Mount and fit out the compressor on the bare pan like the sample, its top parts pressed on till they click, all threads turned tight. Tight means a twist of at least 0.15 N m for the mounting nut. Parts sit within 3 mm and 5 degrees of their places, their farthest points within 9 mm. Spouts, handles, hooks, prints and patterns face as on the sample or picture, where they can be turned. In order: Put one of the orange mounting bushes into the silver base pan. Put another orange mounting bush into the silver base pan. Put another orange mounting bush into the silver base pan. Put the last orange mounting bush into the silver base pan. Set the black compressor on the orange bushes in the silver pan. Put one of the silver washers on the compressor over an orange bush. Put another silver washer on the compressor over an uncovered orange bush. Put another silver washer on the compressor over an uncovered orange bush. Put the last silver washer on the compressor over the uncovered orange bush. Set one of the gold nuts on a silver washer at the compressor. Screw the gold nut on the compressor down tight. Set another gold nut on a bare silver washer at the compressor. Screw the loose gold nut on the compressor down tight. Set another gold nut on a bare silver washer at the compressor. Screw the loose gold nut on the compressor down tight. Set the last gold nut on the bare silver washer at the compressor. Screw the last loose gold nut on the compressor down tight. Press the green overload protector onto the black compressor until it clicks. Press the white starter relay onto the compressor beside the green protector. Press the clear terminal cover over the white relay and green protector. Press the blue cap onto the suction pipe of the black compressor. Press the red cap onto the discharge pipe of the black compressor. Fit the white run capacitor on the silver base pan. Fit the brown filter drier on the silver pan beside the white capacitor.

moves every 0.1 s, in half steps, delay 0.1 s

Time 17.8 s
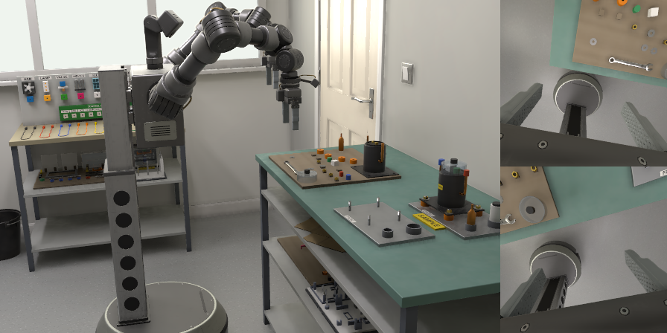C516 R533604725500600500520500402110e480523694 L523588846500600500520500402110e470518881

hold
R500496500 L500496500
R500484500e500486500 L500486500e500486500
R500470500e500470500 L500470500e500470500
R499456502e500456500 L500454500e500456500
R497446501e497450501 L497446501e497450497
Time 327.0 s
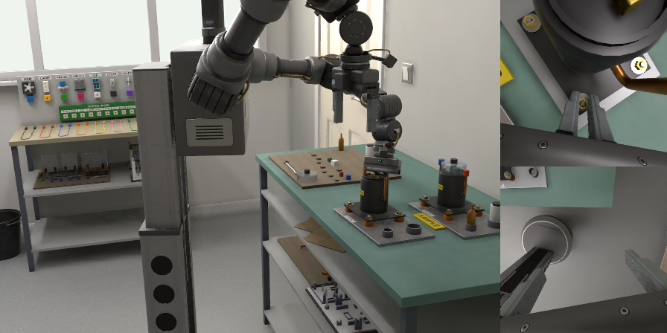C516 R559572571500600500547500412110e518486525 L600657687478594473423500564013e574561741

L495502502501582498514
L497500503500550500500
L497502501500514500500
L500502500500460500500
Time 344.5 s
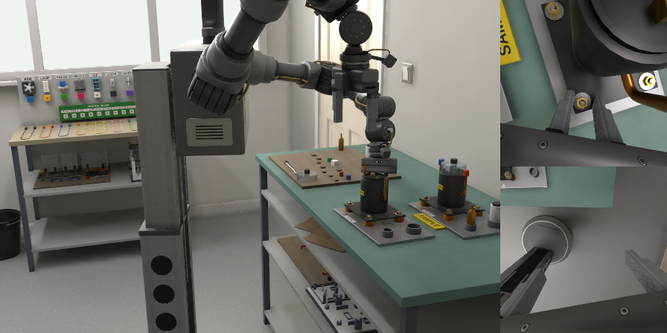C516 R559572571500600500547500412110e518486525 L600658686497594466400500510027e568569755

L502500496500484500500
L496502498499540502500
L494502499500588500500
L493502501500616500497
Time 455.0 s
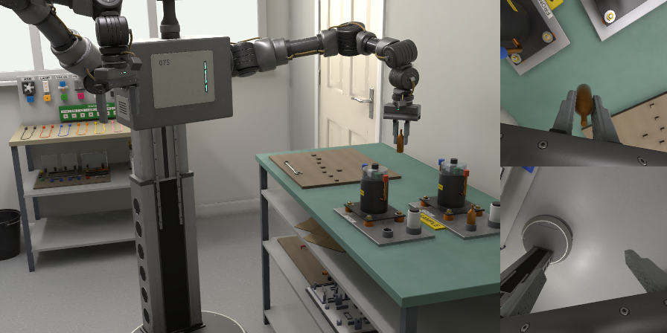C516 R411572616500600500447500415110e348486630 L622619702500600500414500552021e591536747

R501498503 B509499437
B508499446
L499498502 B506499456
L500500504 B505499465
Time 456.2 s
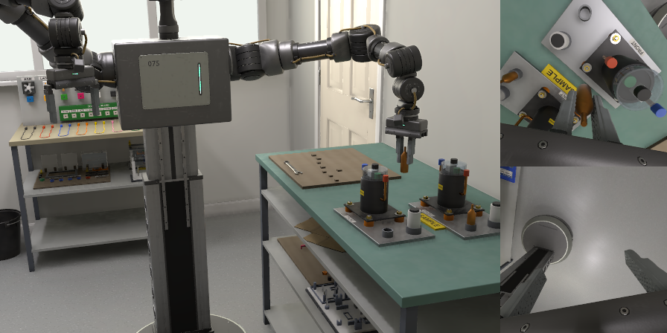C516 R386572619500600500430500429110e330486645 L612619657500600500428500569021e592536712

hold
hold
L487504484500504500500 B500500500
L473510462500506500500
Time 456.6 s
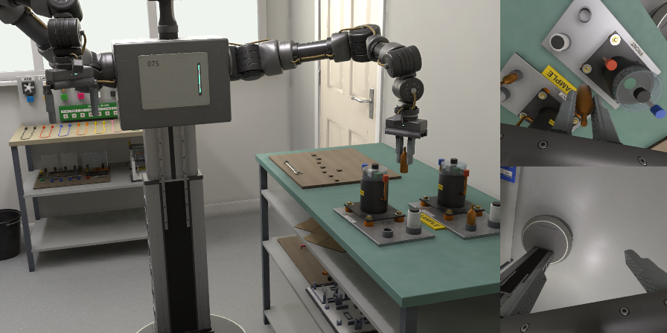C516 R386572619500600500429500429110e330486645 L612619656500600500428500569021e592536711

L457516438500510500500
L449524426502512501500
L449542426500512500500
L453562432500510500500
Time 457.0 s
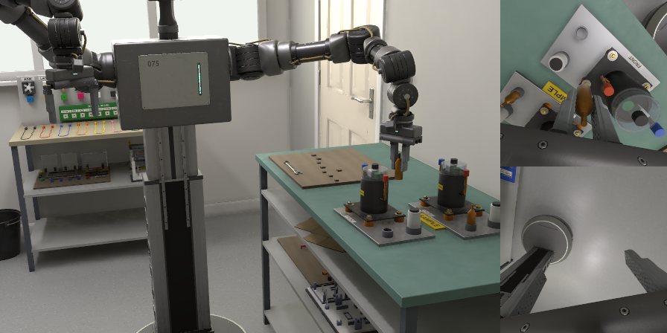C516 R386572619500600500429500429110e330486645 L603623644500600500433500574021e588538698

L458574441498510499500
L460576441498510499500
L462572447500510500500
L467566451500508500500
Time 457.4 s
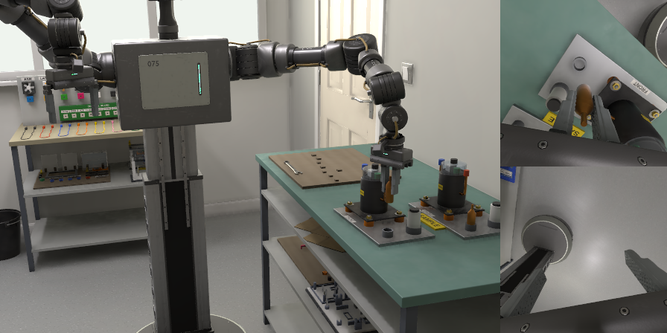C516 R386572619500600500430500429110e330486645 L595638631500600500438500579021e582546685

L477554466
L487544484497502501500e487520479
Re500500500 L497524497e495508491
Le500502500
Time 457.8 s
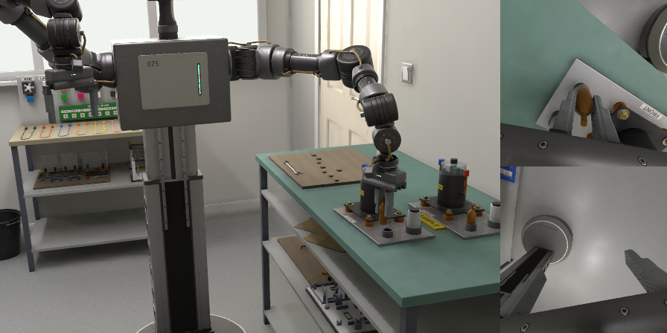C516 R386572618500600500429500429110e330486644 L591649625500600500441500581021e579551679

hold
hold
hold
L501500503
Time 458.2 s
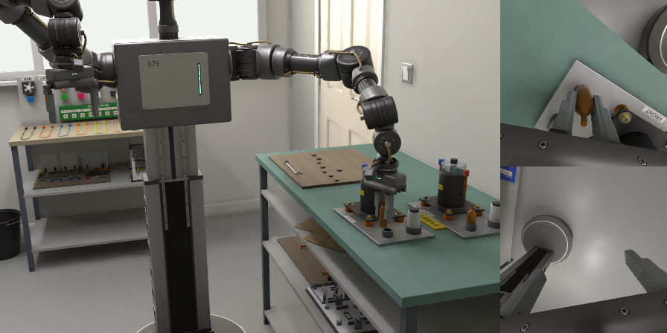C516 R386572619500600500429500429110e330486645 L591649625500600500441500581021e579551679

L505502504
L508504506
L510504507
L509504508501502498500
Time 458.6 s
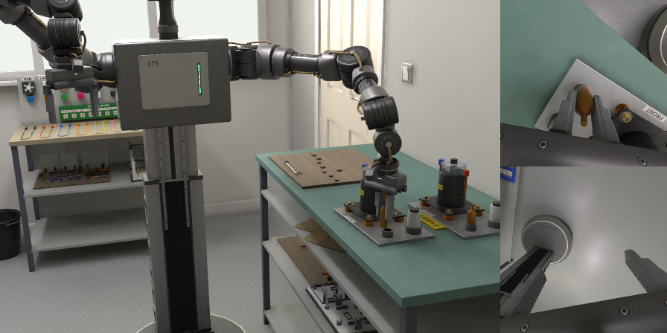C516 R386572619500600500429500429110e330486645 L592650626500600500441500581021e579552680

L509504508
L508504506
L508502506
L508504506
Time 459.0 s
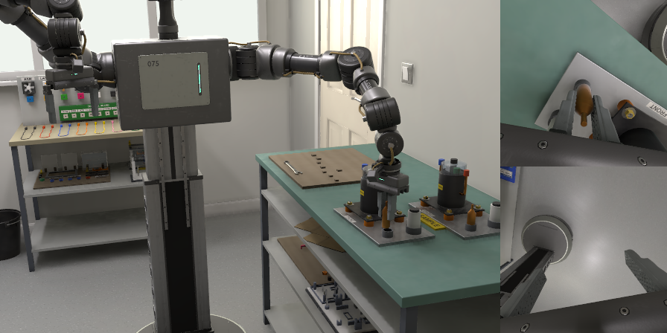C516 R386572619500600500429500429110e330486645 L594651627500600500441500581021e580552680

L508508506
L505510504
L502510501
L500510500
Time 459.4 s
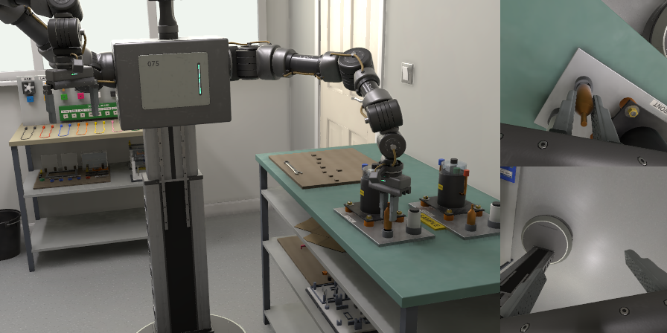C516 R386572619500600500429500429110e330486645 L595652629500600500441500581021e580553681

L500512500
L500512500
L500512500
L498512499
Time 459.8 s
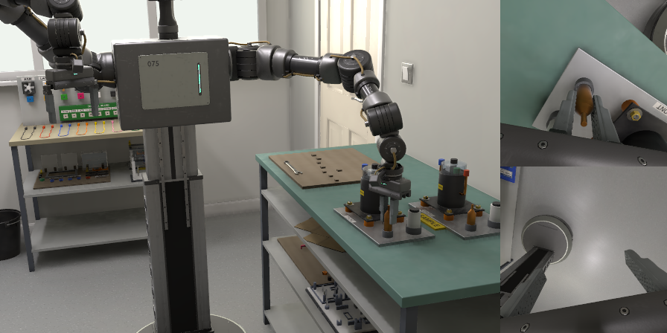C516 R386572619500600500429500429110e330486645 L595655628500600500441500581021e580555680

L498512499
L500510500
L500510500
L500512500
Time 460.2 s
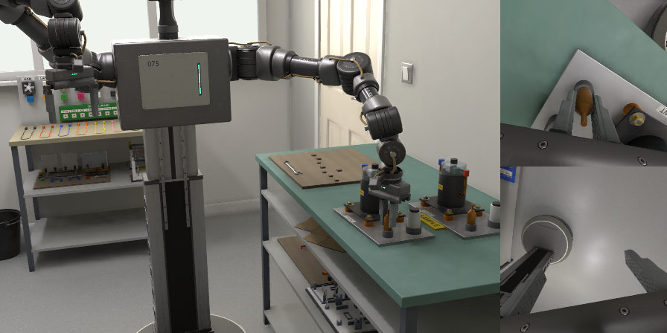C516 R386572619500600500429500429110e330486645 L595657628500600500441500581021e579557680

L499512502
L499512502
L501500498
L500500500
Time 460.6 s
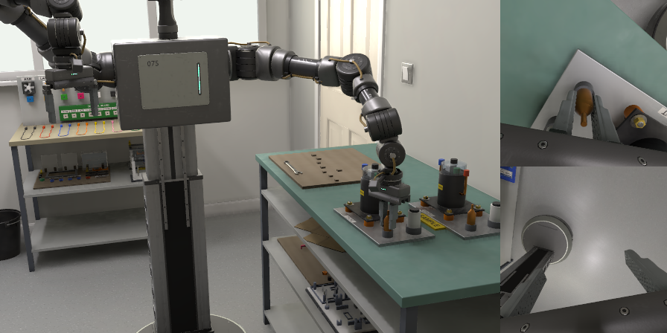C516 R386572619500600500429500429110e330486645 L595658628501600500441501581021e579557679

hold
hold
hold
hold
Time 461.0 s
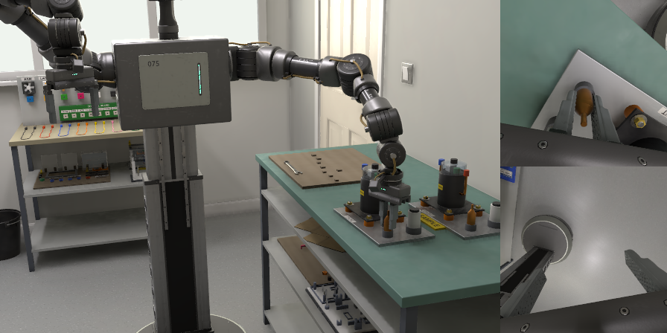C516 R386572619500600500429500429110e330486645 L595658628500600500441500581021e579557679

L502500501500500500512
L502500501502500501500
L502498501
L498480499
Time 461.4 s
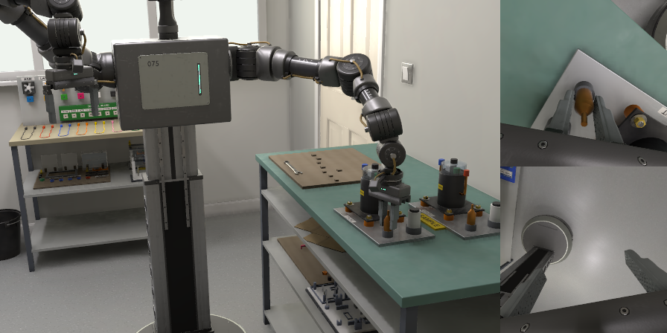C516 R386572619500600500429500429110e330486645 L595658628500600501441500581033e579557679

L498456499
L499430502
L498414504
L492404509
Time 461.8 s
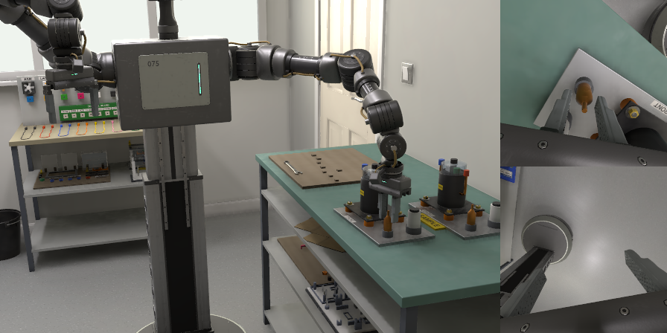C516 R386572619500600500429500429110e330486645 L595648628500600501441500581033e581550682

L484402517500500500540
L480402522500500500540
L478406525502500501540e512440538
L478412525502500501540e506440531
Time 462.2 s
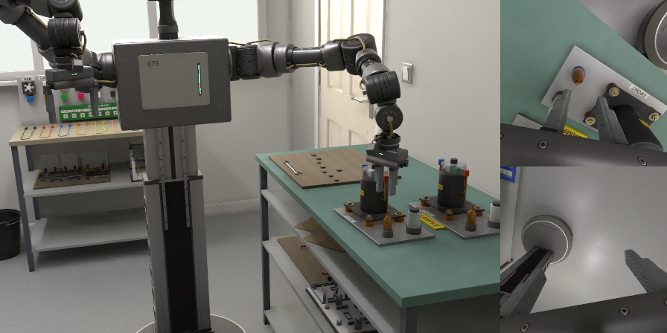C516 R386572619500600500429500429110e330486645 L592629632501600500441500581047e584538690

L478420521502500501540e503442529
L483440519502500501540e501458522
L487458514500500500537e501470518
L494478508
